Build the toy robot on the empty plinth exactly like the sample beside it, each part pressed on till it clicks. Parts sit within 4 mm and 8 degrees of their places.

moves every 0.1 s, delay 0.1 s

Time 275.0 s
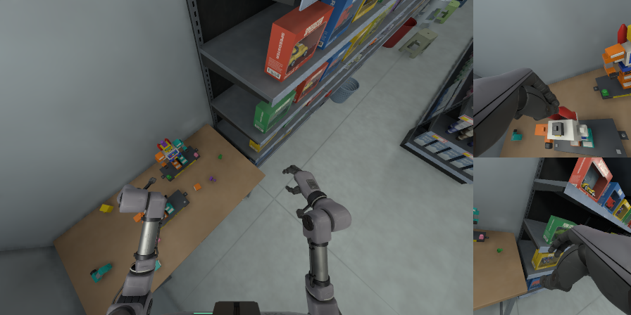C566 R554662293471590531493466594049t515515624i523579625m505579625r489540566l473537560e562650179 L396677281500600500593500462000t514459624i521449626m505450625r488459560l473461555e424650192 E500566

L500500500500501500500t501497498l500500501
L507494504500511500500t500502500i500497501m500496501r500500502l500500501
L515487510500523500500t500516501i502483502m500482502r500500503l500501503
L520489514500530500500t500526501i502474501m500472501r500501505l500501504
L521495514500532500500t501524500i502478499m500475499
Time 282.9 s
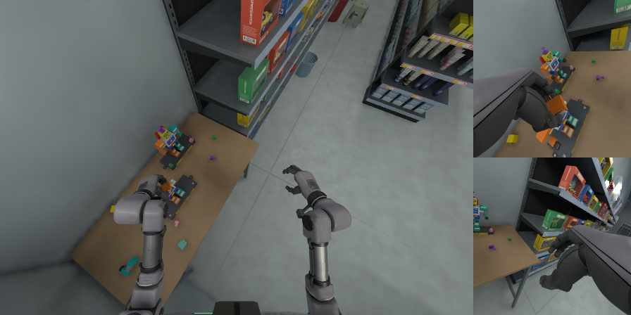C566 R554662293471590531493466594049t515515624i523579625m505579625r489540566l473537560e563650179 L423669287513599505540499409032t515478624i522431626m505431625r488458556l472460551e433651187 E500566

hold
hold
hold
hold
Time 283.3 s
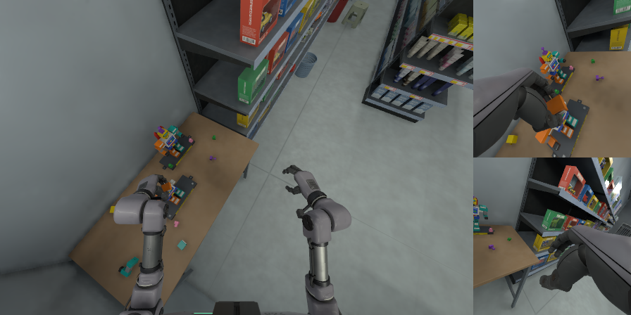C566 R554662293471590531493466594049t515515624i523579625m505579625r489540566l473537560e562650179 L423669287513599505540499409032t515478624i522431626m505431625r488458556l472460551e433651187 E500566

hold
L487508494498489502500
L475517489497478504500
L470521486496473505500
L471520487496473505500
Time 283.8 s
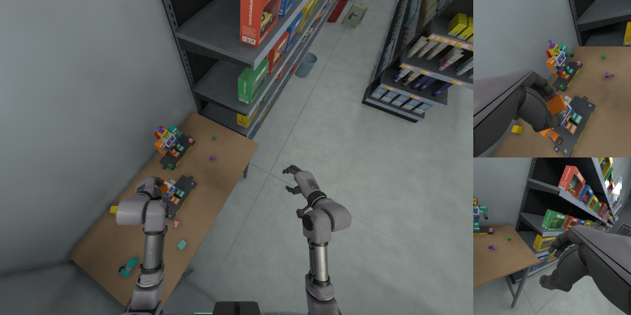C566 R554662293471590531493466594049t515515624i523579625m505579625r489540566l473537560e562650179 L417673284509599504558498418032t515478624i522431626m505431625r488458556l472460551e433651185 E500566

L475517490497478505500
L481514492498483504500
L484512493498486503500
L486512494498487502500
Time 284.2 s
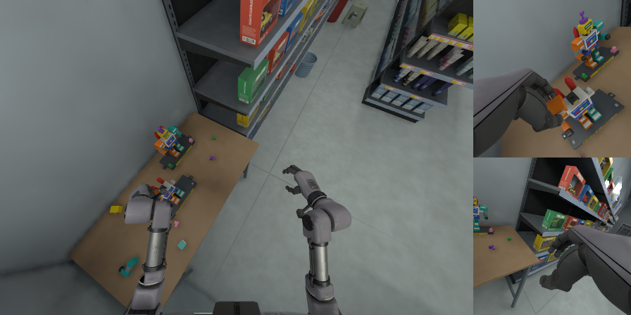C566 R554662293471590531493466594049t515515624i523579625m505579625r489540566l473537560e562650179 L407680280503600502579499439032t515478624i522431626m505431625r488458556l472460551e432651185 E500566

L488516496498490502500
L492518497499494502500
L497516499499497501500
L499511499
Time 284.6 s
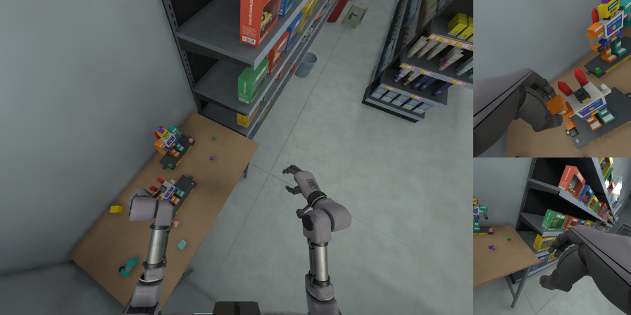C566 R554662293471590531493466594049t515515624i523579625m505579625r489540566l473537560e562650179 L403686279500600500586500449032t515478624i522431626m505431625r488458556l472460551e432651185 E500566

hold
hold
L500500500
hold
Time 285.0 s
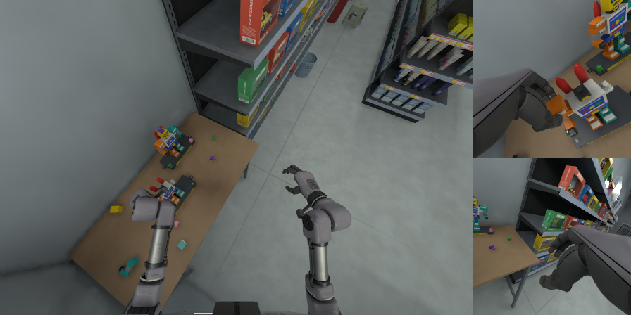C566 R554662293471590531493466594049t515515624i523579625m505579625r489540566l473537560e562650179 L402688278500600500586500450032t515478624i522431626m505431625r488458556l472460551e432651185 E500566

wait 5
L500502501502500500500
L500504501504499500500
L500504500
L500503500
L500503501
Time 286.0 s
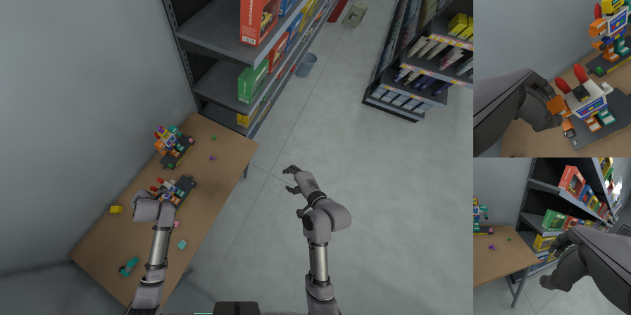C566 R554662293471590531493466594049t515515624i523579625m505579625r489540566l473537560e562650179 L403690279500600503587501450032t515478624i522431626m505431625r488458556l472460551e433650184 E500566

L500503501
L500503500t502486498m500508497r500499499l500499500
L500504500
L500504500
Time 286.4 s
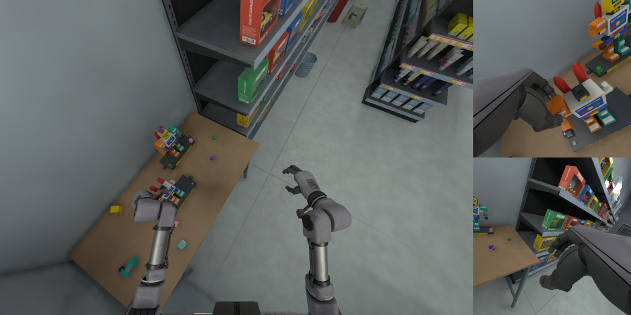C566 R554662293471590531493466594049t515515624i523579625m505579625r489540566l473537560e562650179 L402691279500600503587502450032t515479624i522432625m505431625r488458556l472460551e433650184 E500566

hold
hold
L500500500
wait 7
Lt500492499i500504499m500503499
Lt499500500i500501500m500501500
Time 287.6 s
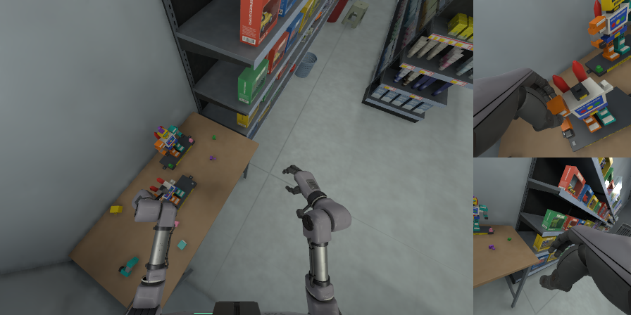C566 R554662293471590531493466594049t515515624i523579625m505579625r489540566l473537560e562650179 L402692279500600503587501450032t515479625i522432625m505432624r488457555l472460551e433650184 E500566

L501501500t500501500i500499500m500499500
Li500499500
Lt501500500i500499500m500499500
L500500500t500501500i500499500m500499500
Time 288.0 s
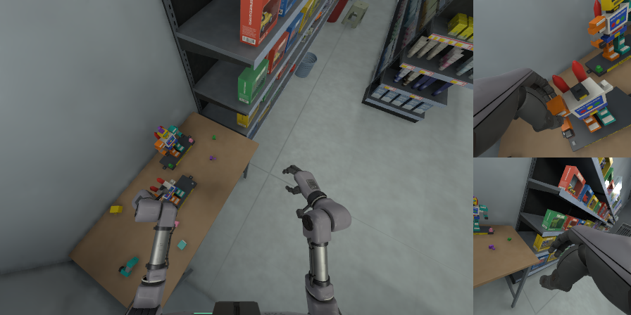C566 R554662293471590531493466594049t515515624i523579625m505579625r489540566l473537560e562650179 L403692279500600503587502450035t515481625i522430626m505430625r488457555l472460551e433650184 E500566

Lt500505500i501494500m500495500r500500501
Lt500504499i501493499m500494500r500502505l500502504
Lt500501500i500495500r500503506l501503505
Lr500502507l501502506
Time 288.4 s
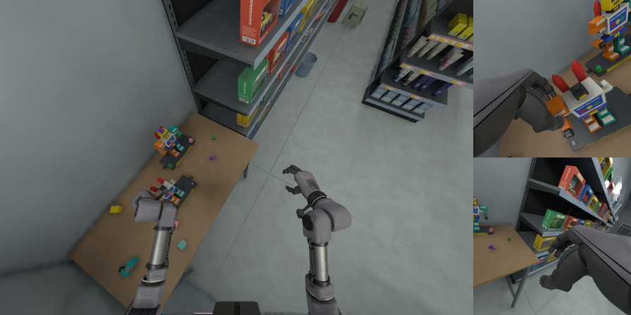C566 R554662293471590531493466594049t515515624i523579625m505579625r489540566l473537560e562650179 L403692279500600503587501450045t515485625i523424625m505425625r488459558l473461553e433650184 E500566

L503495499t500501500i500497500m500497500r500501506l500501504
L510486497i500498500r500500504l500500503
L517483496
L521487495r500500501l500500501
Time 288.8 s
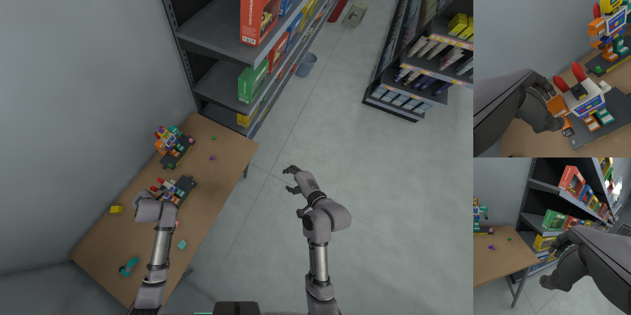C566 R554662293471590531493466594049t515515624i523579625m505579625r489540566l473537560e562650179 L404689278500600503587501450048t515485625i523422625m505422625r489460565l473463558e435651183 E500566

L517493495
L509498497
hold
hold
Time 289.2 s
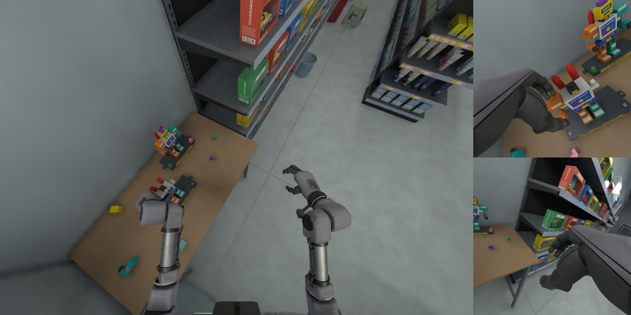C566 R554662293471590531493466594049t515515624i523579625m505579625r489540566l473537560e562650179 L411686277500600503587502450049t515485624i523421625m505421625r489460566l473463559e444651183 E500566

hold
hold
L500504500
L500508500
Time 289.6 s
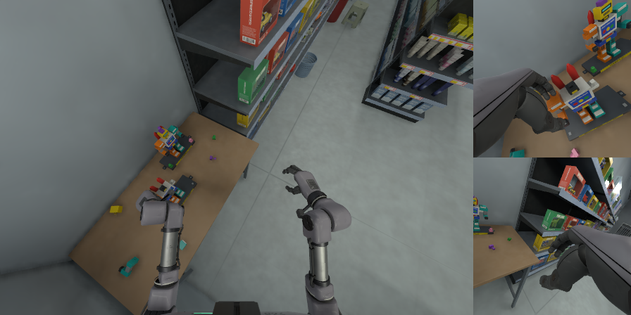C566 R554662293471590531493466594049t515515624i523579625m505579625r489540566l473537560e562650179 L411686277500600503587502450049t515485624i523421625m505421625r489460566l473463559e444651183 E500566

L500510500
L500509499499500499500
L500509498499500498500
L501512497498500497500m500499501
